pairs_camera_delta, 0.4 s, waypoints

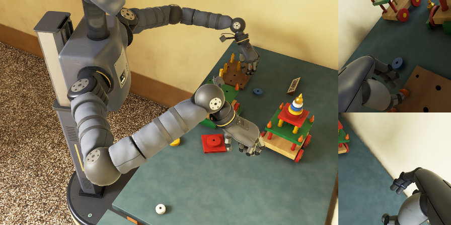R 204 103 984, 0 70 71, 99 11 -10, 48, tips 15 16 124, 23 78 125, 6 79 125, -10 40 66, -21 39 59. L 369 -196 1655, 4 75 66, -53 -55 65, 14, tips 15 -32 125, 24 -61 126, 6 -61 126, -9 -40 65, -21 -39 59. Base. Camera 1101, 0 -70 -71

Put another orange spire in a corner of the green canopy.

R: position x=+0 y=+0 z=+0 grip=+1 thumb thumb_x=+0 thumb_y=+0 thumb_z=+0 index index_x=+0 index_y=+0 index_z=+0 middle middle_x=+0 middle_y=-1 middle_z=+0 ring ring_x=+0 ring_y=+1 ring_z=+0 little little_x=+1 little_y=+0 little_z=+0 | L: position x=+0 y=+18 z=+19 grip=-14 thumb thumb_x=+0 thumb_y=-8 thumb_z=-3 index index_x=-1 index_y=+5 index_z=-1 middle middle_x=+0 middle_y=+3 middle_z=-1 ring ring_x=+0 ring_y=+0 ring_z=-1 little little_x=+0 little_y=-1 little_z=-1 | base forward=+0 left=+0 turn_left=+0.0
